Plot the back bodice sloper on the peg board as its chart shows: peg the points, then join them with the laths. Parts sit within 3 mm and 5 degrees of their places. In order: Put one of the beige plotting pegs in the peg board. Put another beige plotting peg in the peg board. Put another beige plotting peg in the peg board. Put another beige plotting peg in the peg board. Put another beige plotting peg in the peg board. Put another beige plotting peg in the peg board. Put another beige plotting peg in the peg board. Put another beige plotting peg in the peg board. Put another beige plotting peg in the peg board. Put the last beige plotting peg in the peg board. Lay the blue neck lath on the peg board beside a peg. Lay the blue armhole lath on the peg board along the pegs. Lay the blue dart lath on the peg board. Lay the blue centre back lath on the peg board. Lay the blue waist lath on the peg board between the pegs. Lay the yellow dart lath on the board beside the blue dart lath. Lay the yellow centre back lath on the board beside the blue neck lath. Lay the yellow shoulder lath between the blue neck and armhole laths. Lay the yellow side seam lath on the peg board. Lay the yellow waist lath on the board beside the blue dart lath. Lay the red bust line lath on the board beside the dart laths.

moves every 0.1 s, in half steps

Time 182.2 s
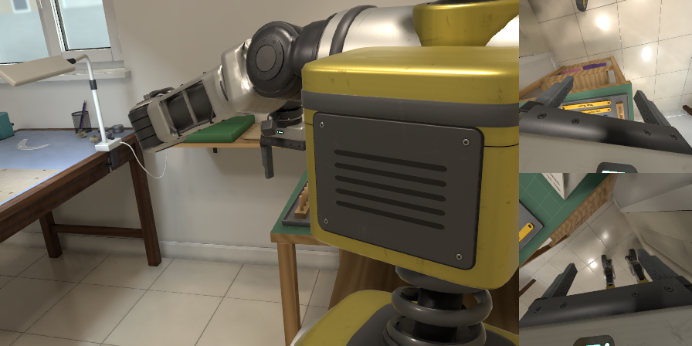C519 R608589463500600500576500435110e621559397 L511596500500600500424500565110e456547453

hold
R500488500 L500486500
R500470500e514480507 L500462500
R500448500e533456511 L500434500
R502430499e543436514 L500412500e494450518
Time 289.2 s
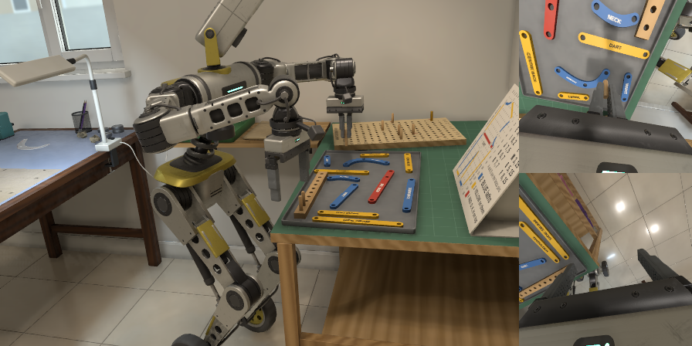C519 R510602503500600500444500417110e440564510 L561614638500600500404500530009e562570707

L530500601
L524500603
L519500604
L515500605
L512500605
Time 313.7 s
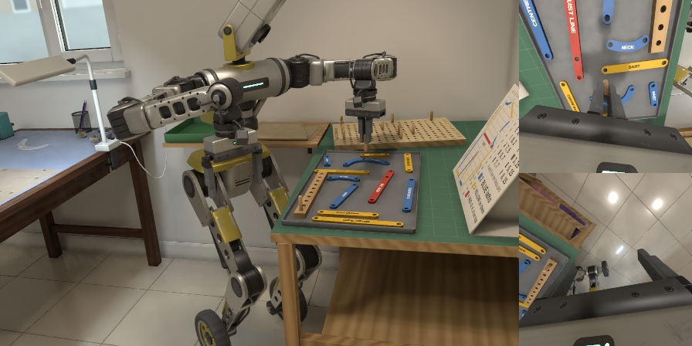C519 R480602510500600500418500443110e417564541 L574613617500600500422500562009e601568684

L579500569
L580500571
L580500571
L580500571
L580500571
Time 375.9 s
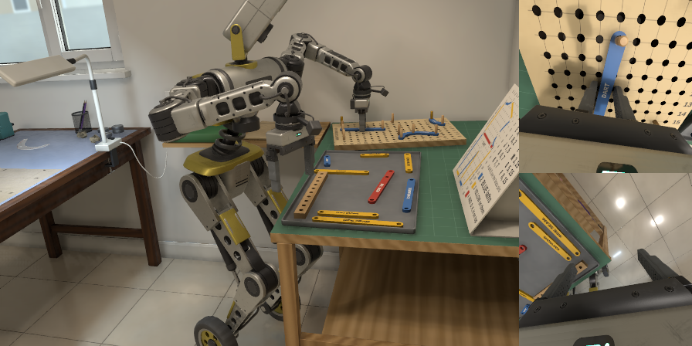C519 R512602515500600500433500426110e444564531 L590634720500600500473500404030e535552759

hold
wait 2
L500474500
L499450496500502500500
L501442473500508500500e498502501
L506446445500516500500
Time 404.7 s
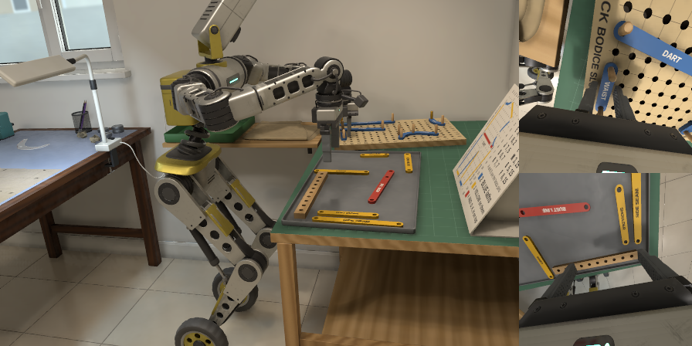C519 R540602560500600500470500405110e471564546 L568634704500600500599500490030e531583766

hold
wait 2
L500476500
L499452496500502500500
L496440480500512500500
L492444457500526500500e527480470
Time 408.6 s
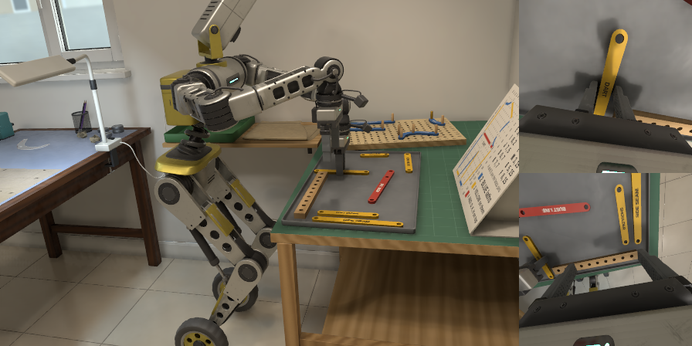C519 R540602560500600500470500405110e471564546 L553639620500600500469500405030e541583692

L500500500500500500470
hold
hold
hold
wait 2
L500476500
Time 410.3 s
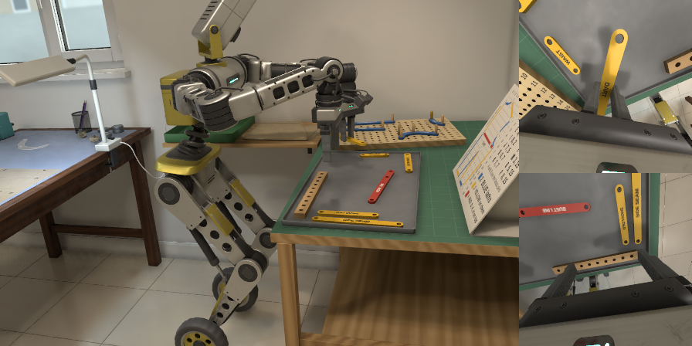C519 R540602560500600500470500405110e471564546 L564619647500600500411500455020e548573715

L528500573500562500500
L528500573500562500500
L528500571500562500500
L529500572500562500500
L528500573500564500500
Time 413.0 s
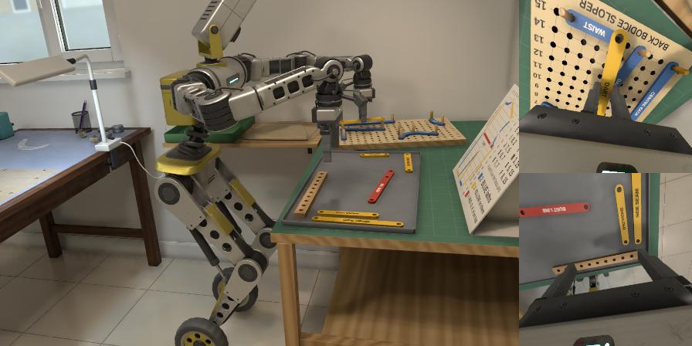C519 R540602560500600500470500405110e471564546 L589624714500600500494500600020e535571763

L500518500500500500500
L500524500
L500530500
L500530500
L500526500
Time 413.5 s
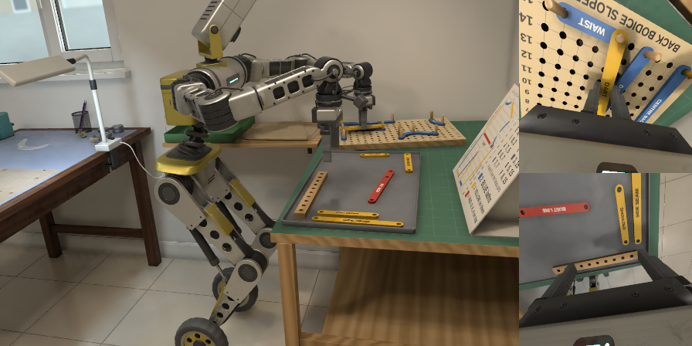C519 R540602560500600500470500405110e471564546 L589630714500600500494500600020e535574763

L500514500
L500504500
hold
hold
L500500500500500500510
hold
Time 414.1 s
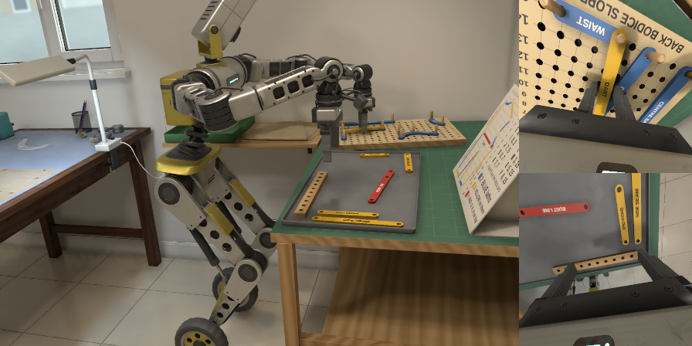C519 R540602560500600500470500405110e471564546 L589632714500600500494500600030e535574763

hold
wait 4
L500486500
L500470500
L500458500
L500454500
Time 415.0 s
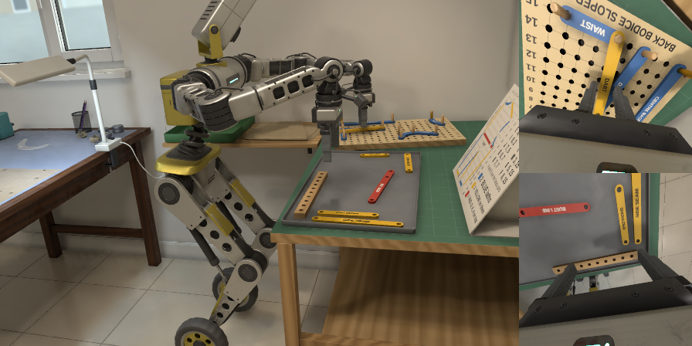C519 R540602560500600500470500405110e471564546 L589626714500600500494500600030e535573763

L500458500
L500470500
L500484500
hold
hold
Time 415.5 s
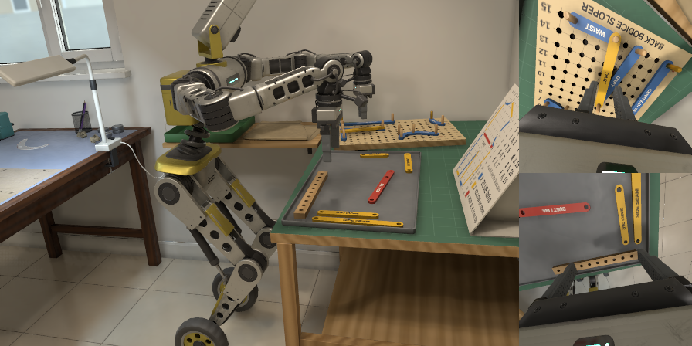C519 R540602560500600500470500405110e471564546 L589619714500600500494500600030e535570763

hold
B501500497
B502500490
B503500480
L500500497 B505500470
R499500498 B506500460
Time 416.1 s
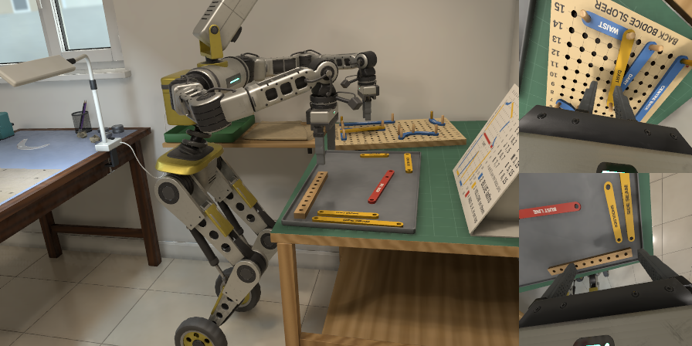C519 R535602555500600500465500406110e465564544 L592620706500600500500500600030e542570757

B508500451
B509499443
R499500498 L502500499 B510499437
B511499431
B512499426
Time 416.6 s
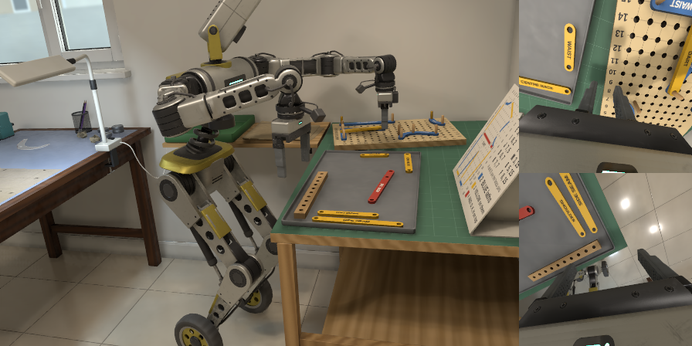C519 R511602536500600500445500417110e441564541 L601620670500600500522500598030e563570731

B512499423
L499500498 B512499422
R498500501 B512499422
B512499423
B512500425
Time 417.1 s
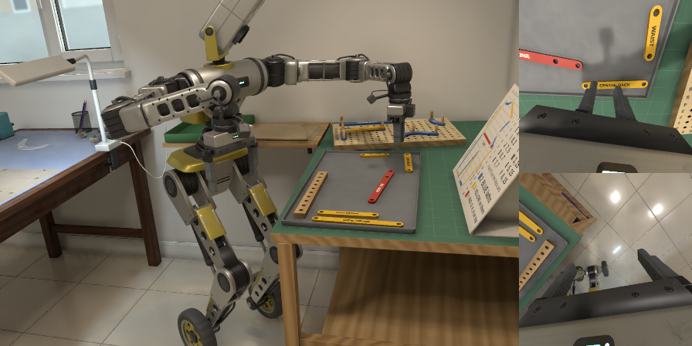C519 R474602520500600500423500436110e409564545 L600620621500600500550500587030e582570691

B511500429
B510499435
R500500500 B509499442
B508500449
L501500502 B507500457
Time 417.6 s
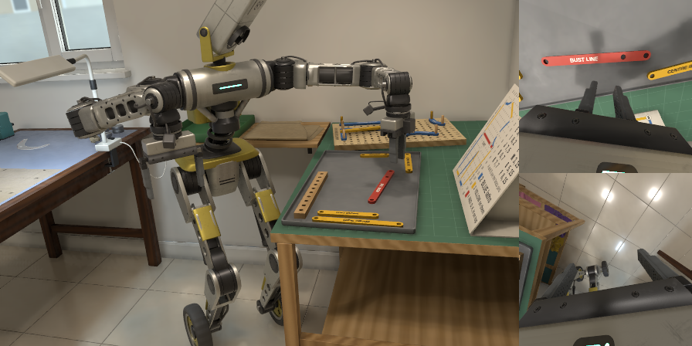C519 R442602515500600500410500457110e385564555 L588620583500600500569500572030e588570655

B505500467
R502500499 L501498502 B504500477
B502500488
R503500500 L503500503 B502500500
B506500517
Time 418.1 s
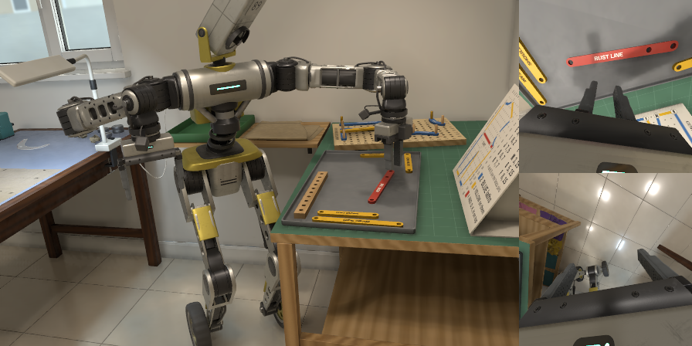C519 R433602515500600500407500464110e379564559 L583619573500600500574500567030e588570645

B514500535
R506502498 B521501550
L503502500 B524501558
B524501559
B522501554
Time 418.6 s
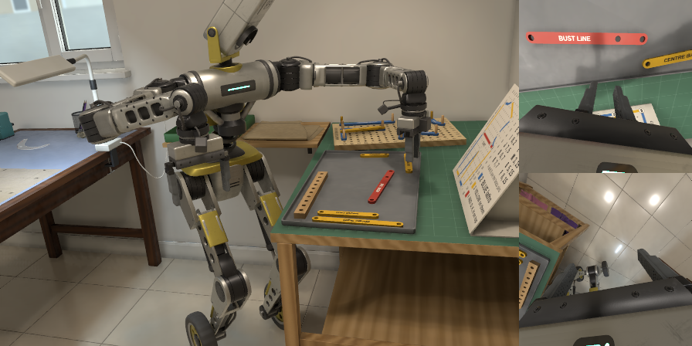C519 R465602503500600500415500447110e403564536 L602619588500600500561500579030e593570659

B517501542
B509501524
R496498501 L497498500
L496498498
hold
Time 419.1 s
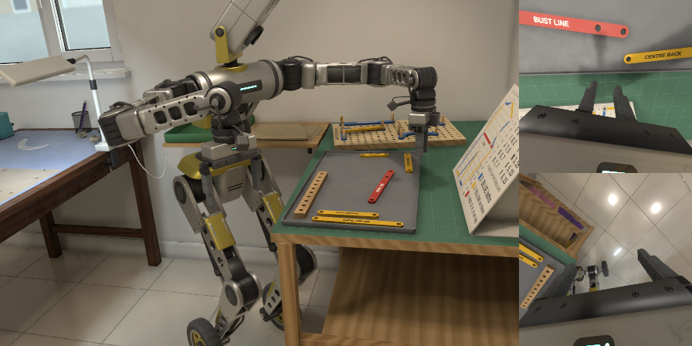C519 R479602499500600500420500440110e415564528 L609619595500600500554500584030e594570666

hold
R500500500
hold
hold
L500500503500486500500
L501500507500470500500
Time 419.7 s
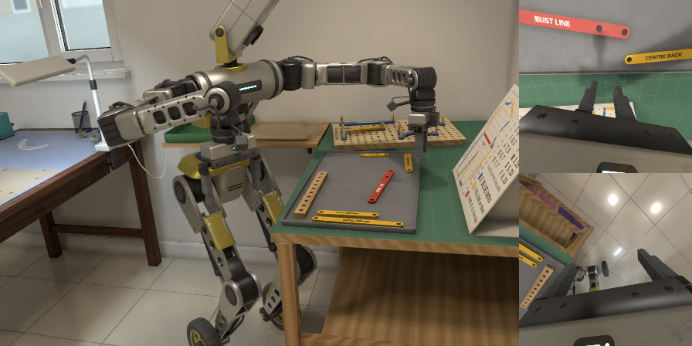C519 R479602499500600500420500440110e415564528 L609619595500600500553500585030e594570666

L500500513500454500500
L500502516500444500500
L500502516500438500500
L502502514500436500500
L500500516500436500500
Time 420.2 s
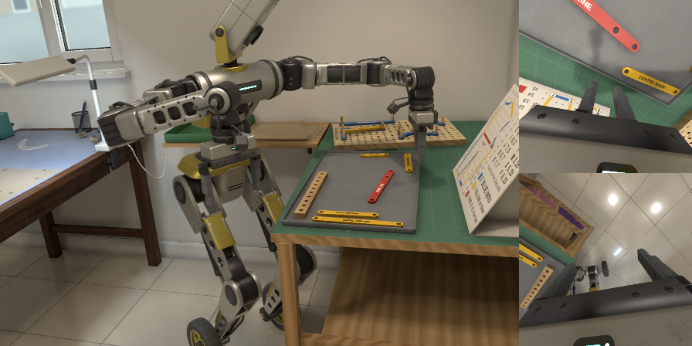C519 R479602499500600500420500440110e415564528 L609620599500600500500500600030e594571670

L500500516500436500500
L500500516500436500500
L500500516500436500500
L500502516500436500500
L500502516500436500500
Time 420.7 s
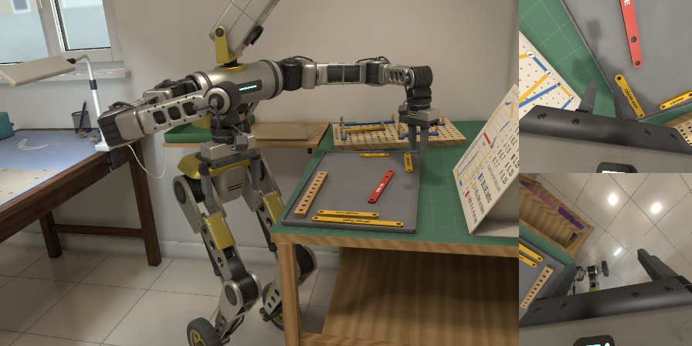C519 R479602499500600500420500440110e415564528 L609620604500600500443500582030e594571674

L502500514500436500500
L502500514500436500500
L499500514500436500500
L500500516500436500500
L500502516500436500500e499490517
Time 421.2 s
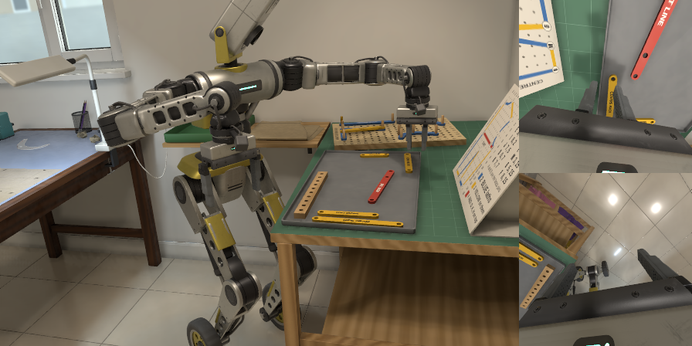C519 R479602499500600500420500440110e415564528 L609620608500600500406500534030e594571678

L500502516498436501500e499492514
L502500514500436500500
L500500516500436500500
L500500516500438500500
L500500516500436500500
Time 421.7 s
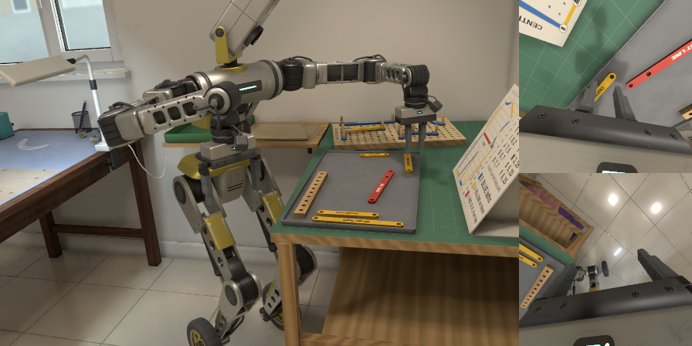C519 R479602499500600500420500440110e415564528 L609620612500600500403500474030e593570682

L502502514500436500500
L502502514500436500500
L500500516500436500500
L499500514500436500500
L500500516500436500500
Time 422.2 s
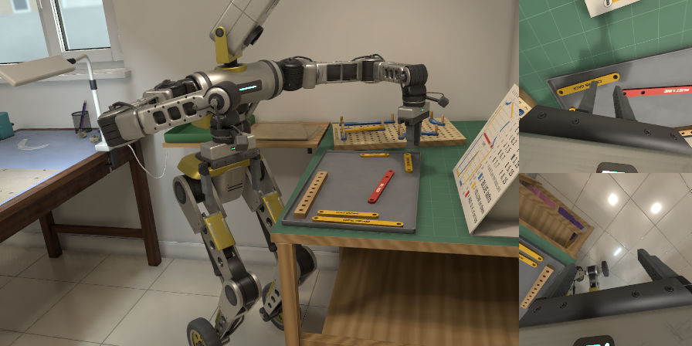C519 R479602499500600500420500440110e415564528 L609620616500600500436500423030e592570686

L500502516500436500500
L500502516500436500500
L500500516500436500500
L500500516500436500500
L500500516500438500500
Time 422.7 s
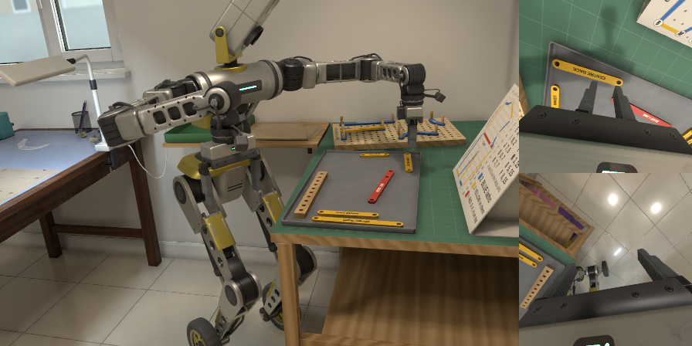C519 R479602499500600500420500440110e415564528 L609621620500600500492500400030e591570690

L502502514500436500500
L502502514500436500500
L500500516501436502500
L500500516500436500500
L500500516500436500500e496488517
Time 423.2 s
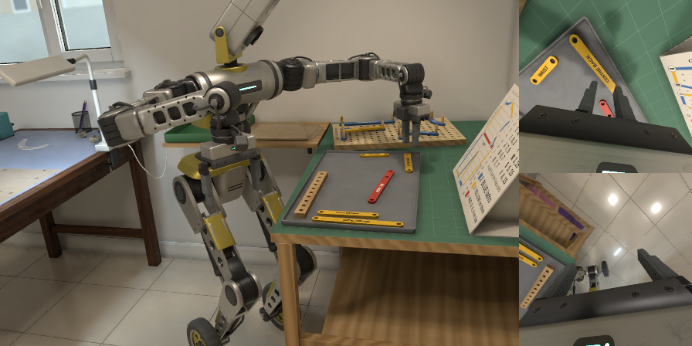C519 R479602499500600500420500440110e415564528 L609621625500600500550500414030e589570694

L500500516500436500500
L502500514500438500500
L499502514500440500500
L500502513500444500500
L500504513500450500500
